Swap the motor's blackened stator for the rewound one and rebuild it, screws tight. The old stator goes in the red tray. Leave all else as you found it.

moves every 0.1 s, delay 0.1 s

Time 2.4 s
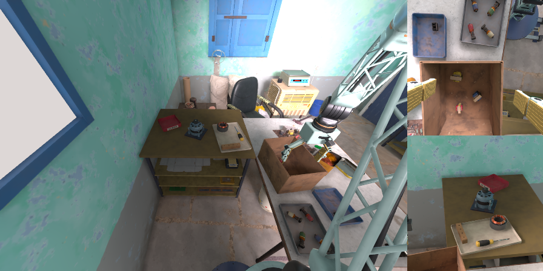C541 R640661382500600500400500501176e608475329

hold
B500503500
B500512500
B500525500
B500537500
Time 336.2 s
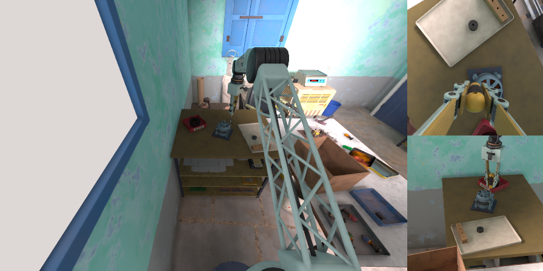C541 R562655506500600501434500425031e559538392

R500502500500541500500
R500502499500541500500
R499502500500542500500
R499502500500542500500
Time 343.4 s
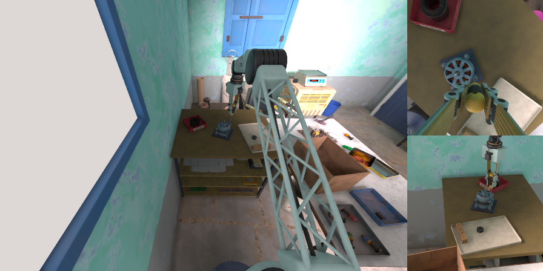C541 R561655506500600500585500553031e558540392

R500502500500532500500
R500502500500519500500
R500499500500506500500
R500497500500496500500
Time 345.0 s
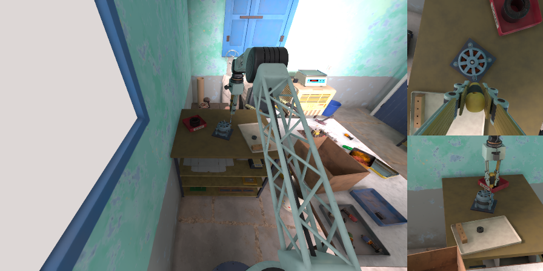C541 R561654506500600501483500598031e558538392

R500500499500459500500
R500500500500460500500
R501500500499460500500
R501500500499459499500
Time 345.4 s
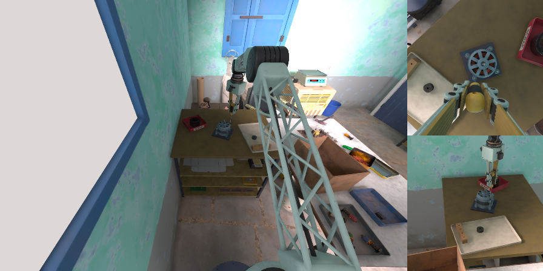C541 R561654506500600501429499571031e558537391

R501501500500459500500
R500500500500460500500
R500499500500460500500
R500499500500459500500
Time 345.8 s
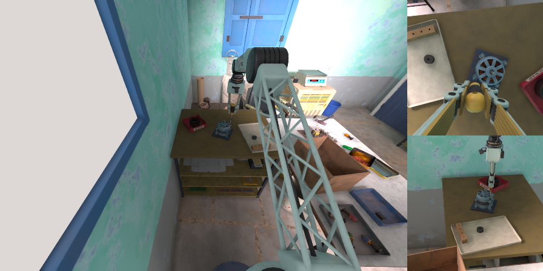C541 R561654506500600500402500518031e559538392

R501500500500459500500
R501500500500459500500
R500500500500459500500
R500500500500459500500
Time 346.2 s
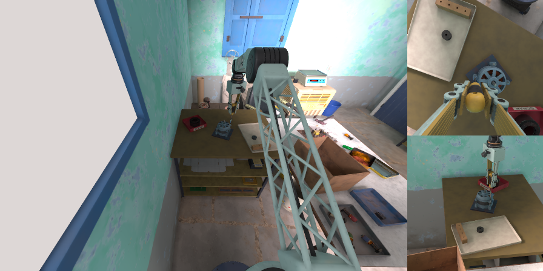C541 R562654506500600500410500457031e559538392

R500500501500459500500
R500500501500459500500
R500500500500460500500
R500500500500460500500
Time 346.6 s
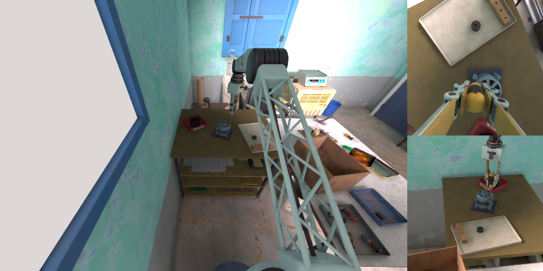C541 R562654506500600500451500413031e559539392

R500500500500460500500
R500500500500461500500
R500503500500469500500
R500505500500479500500
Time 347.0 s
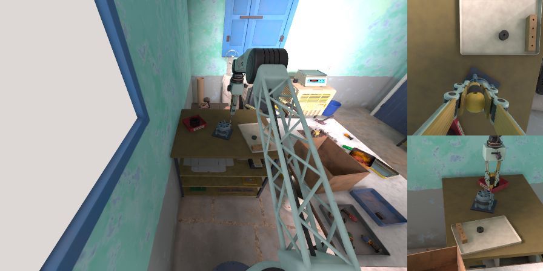C541 R562654506500600500507500400031e559539392

R500504501500490500500
R500502500500497500500
hold
hold
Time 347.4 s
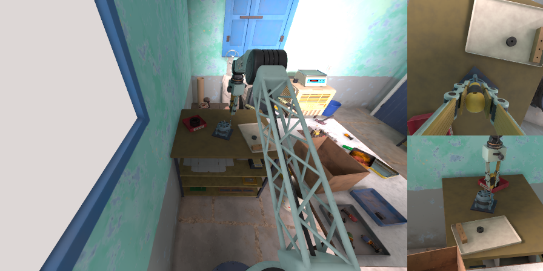C541 R562655506500600500521500402031e559540393

R500502500500517500500
R500502500500534500500
R500502500500541500500
R500502499500541500500
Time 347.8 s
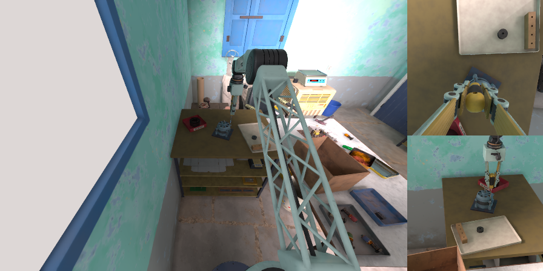C541 R562655506500600500490500401031e559540392

R500502499500542500500
R500502499500542500500
R500502500500542500500
R500502500500542500500
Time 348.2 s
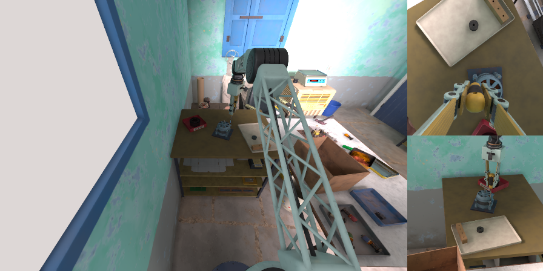C541 R562655506500600500435500424030e559539392

R500502500500537500500
R500502500500522500500
hold
hold
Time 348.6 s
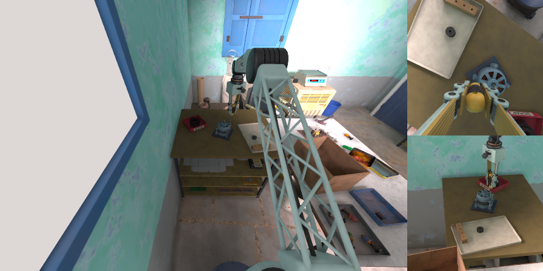C541 R562655506500600500410500456030e559539392

R500503500500518500500
R500505500500535500500
R500506500500542500500
R500507500500542500500
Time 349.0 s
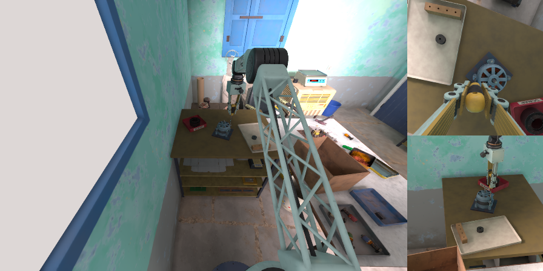C541 R562655506500600500401500485030e559539392

R500506500500543500500
R499506500500544500500
R499506500500543500500
R499506500500543500500
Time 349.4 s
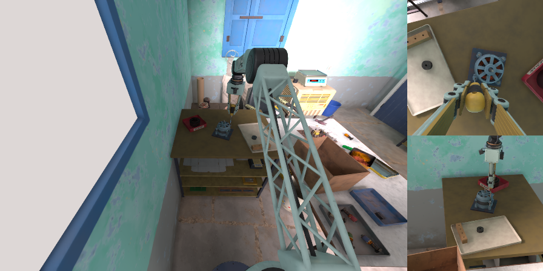C541 R561655506500600500410500544031e558539392

R500506500500544500500
R500506500500543501500
R500506500500533500500
R500506500500517500500
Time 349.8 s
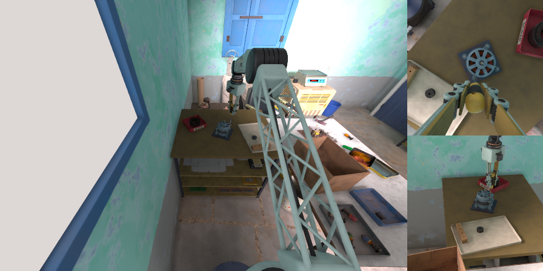C541 R561655506500600501449500586031e558539392

hold
hold
R500503499500498500500
R500500499500493500500
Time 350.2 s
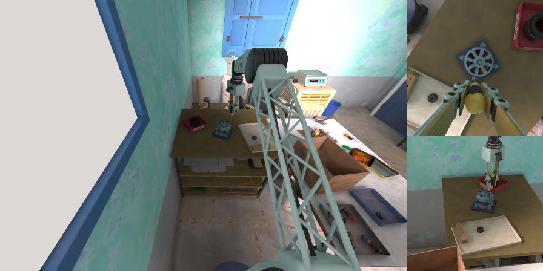C541 R561655506501600501454500589031e558539392

R500495499
R500490500500495500500
R500487500499482500500
R501489499499468500500
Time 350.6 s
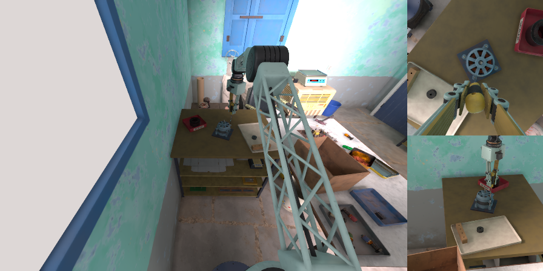C541 R561653506500600501444499583031e558537391

R502492498500461500500
R503494495500460500500
R503497493500460500500
R504500491499460500500
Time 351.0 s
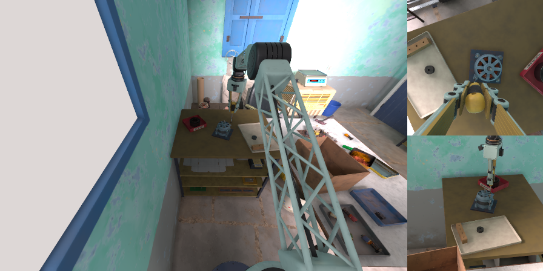C541 R562650504500600501408500539031e559534390

R504499488499460500500
R504500486500459500500
R502500484500459500500
R499499482499459500500
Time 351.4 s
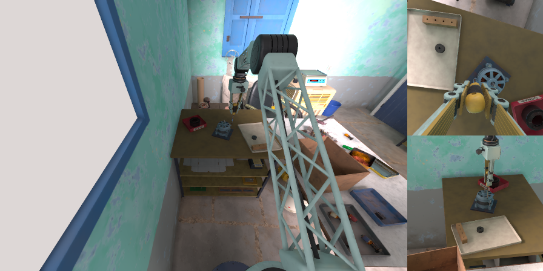C541 R564650499500600501402500479031e560529387

R497499482499459500500
R494499483499459500500
R492499483499459500500
R490500485499458499500
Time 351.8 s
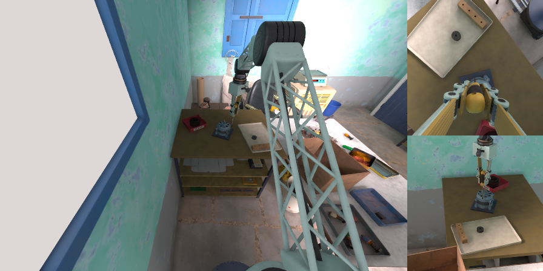C541 R562650492499600501432500426031e559520383

R488499487499458499500
R487500489499458500500
R487500492499458500500
R488499494499458501500
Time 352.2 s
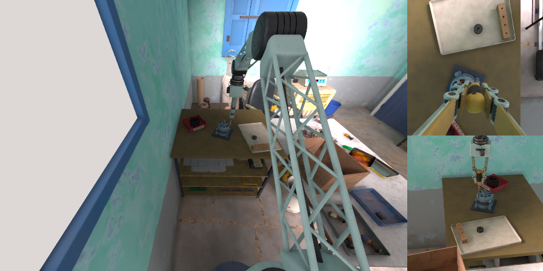C541 R557650486500600500489500401031e556515380

R490501496500458501500
R493503498500458500500
R495504499500459500500
R497505500499466500500
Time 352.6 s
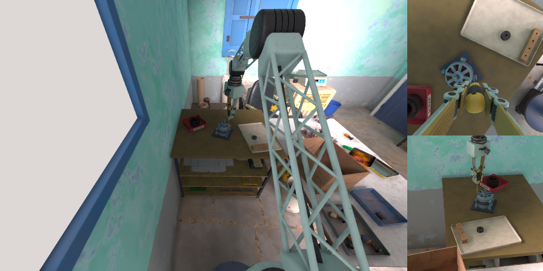C541 R553650485500600500550500413031e554514379

R499506500500476500500
R499505500500487500500
R500501499500495500500
R500499500
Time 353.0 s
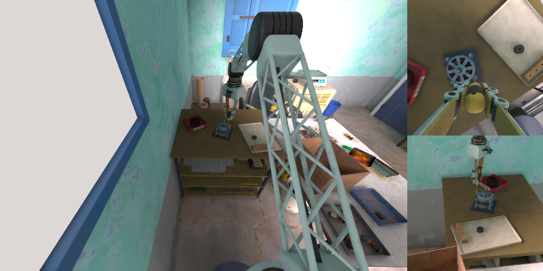C541 R552653485500600499574499433031e553515380

hold
hold
R500504500
R500508500
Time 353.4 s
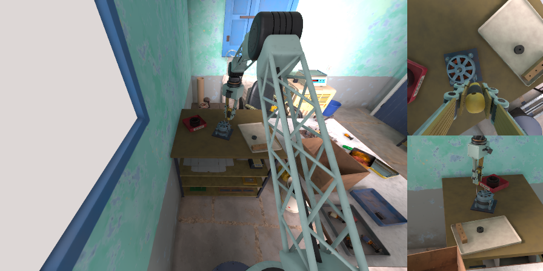C541 R552652485500600499574499433031e553515380

R500509501
R500506500
R500503500501507501500
R500503500501516501500
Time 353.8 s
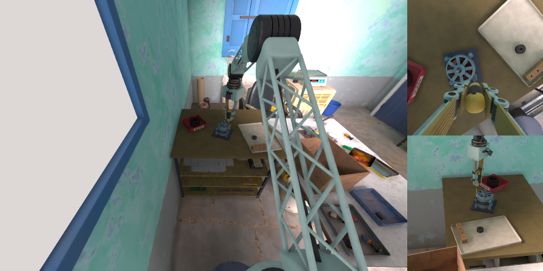C541 R552655485500600499573499432031e553517381

R501502500500515500500
hold
hold
R500502500501517500500
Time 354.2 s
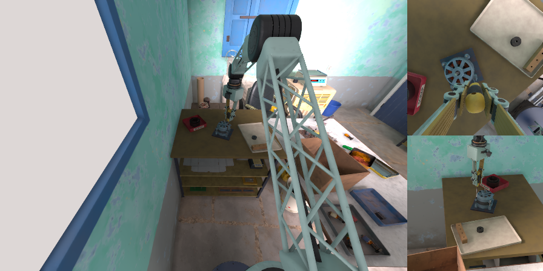C541 R553655485500600499562500421031e554517381

R500502500500535500500
R500502499500542500500
R500502499500542500500
R500502499501542500500
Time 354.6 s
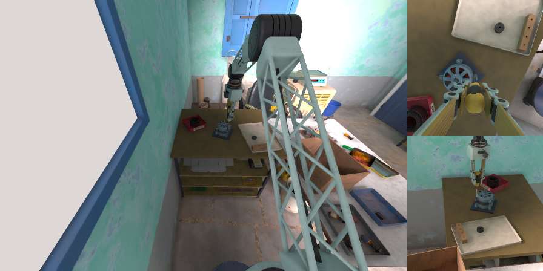C541 R552655485500600500518500402031e554516380

R500502500500542500500
R500502500500542500500
R500502500500542500500
R500502499500531500500
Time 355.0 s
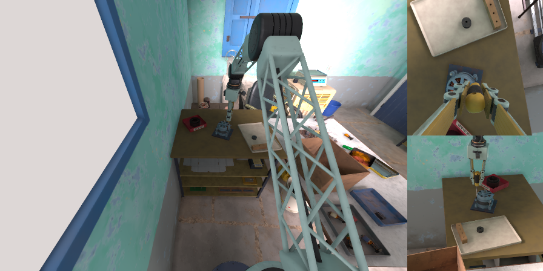C541 R552655485500600500458500409031e554516380

R500502500500515500500
hold
hold
R501503500500503500500
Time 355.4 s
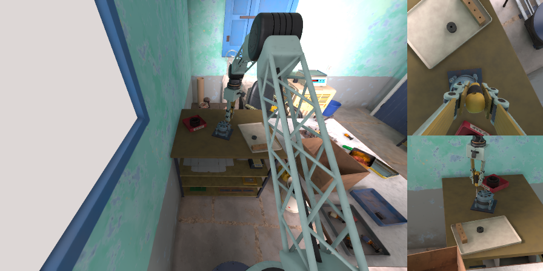C541 R552655484500600500440500420031e554516380

R500504500500517500500
R500506500500531500500
R500507500500539500500
R500507499501539500500
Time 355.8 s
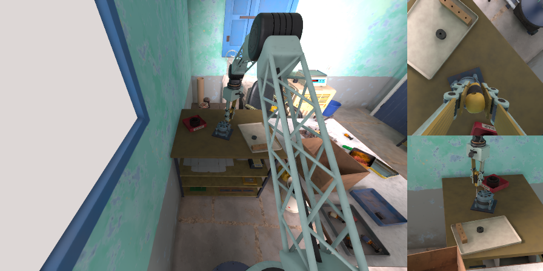C541 R552655485500600500419500442031e554516380

R500507499500528500500
hold
hold
hold
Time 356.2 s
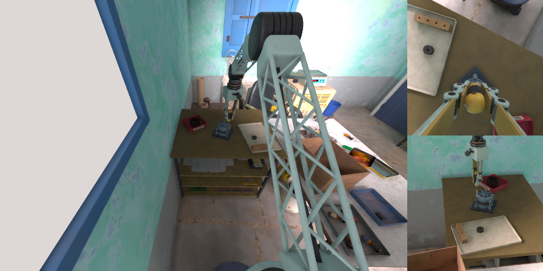C541 R552655484500600500405500470031e554515380

R500506500500518500500
R500506500500535500500
R499506500500541500500
R499506500500542500500
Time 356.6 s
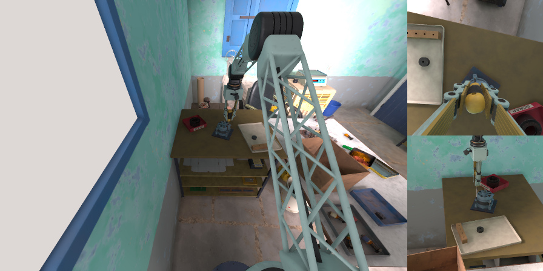C541 R552655484500600501400500501031e554515380

R499506500500542500500
R500506500500542500500
R500506500500543500500
R500506500500544500500
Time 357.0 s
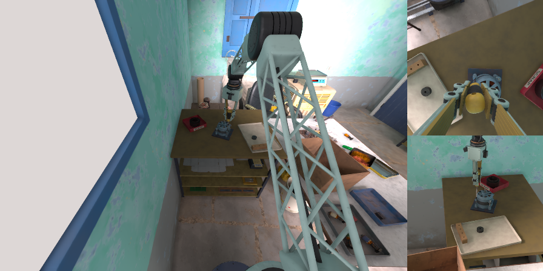C541 R552655485500600501417500556031e553515380

R499506500500543500500
R499506500500543500500
R500506500500533500500
R500506499500517500500
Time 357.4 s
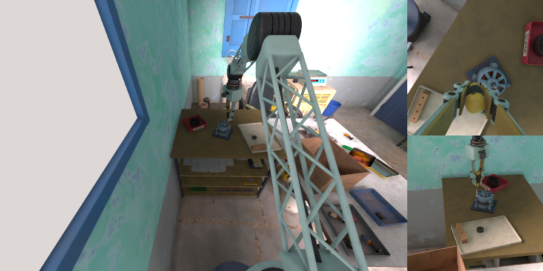C541 R552655485501600501462500593031e553515380

hold
hold
R500506500500498501500
R500504500500493501500
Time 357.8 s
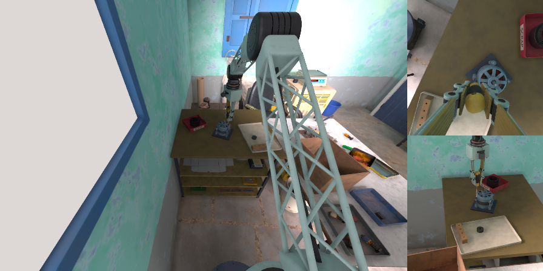C541 R552655485501600501467499595031e553515380

R500496500500494500500
R501487499
R505477496500501500500
R512475491499503501500
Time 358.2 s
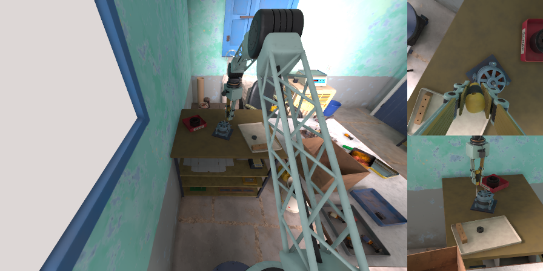C541 R552652484501600501462499592031e553514379

R526483481499508501500
R538494472499512500500
R545500467500514501500
R545502466499514501500
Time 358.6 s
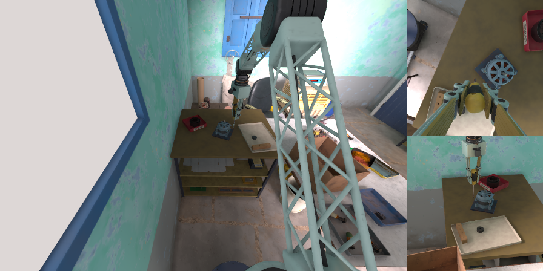C541 R564647475500600502474498597031e558505373

R545504467500513500500
R544508468501512500500
R544511467502511500500
R544513468503510500500
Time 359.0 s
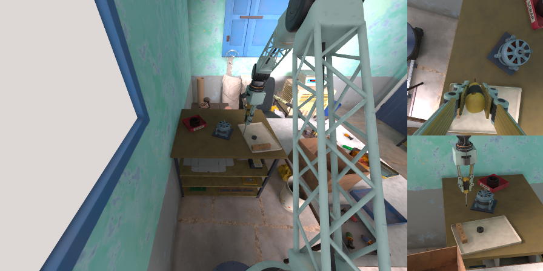C541 R583649461499600504493495600031e570496364

R542515469504509500500
R540516471504508500500
R531517477503506500500
R520518485501504500500
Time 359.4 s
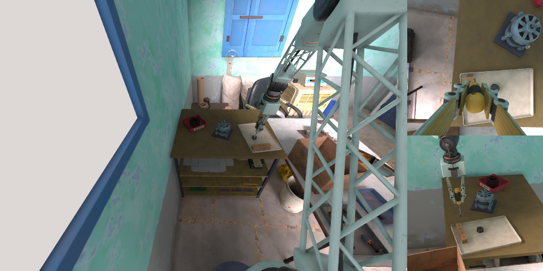C541 R601656448498599512506488599031e581490357

R509518494
R502516498499501499500
R499510500
hold
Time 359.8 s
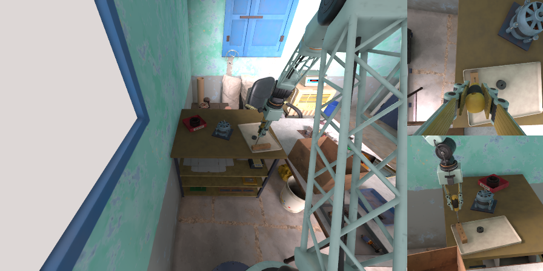C541 R605663445498599512509488599031e586492358

hold
hold
R501503500
R501505500
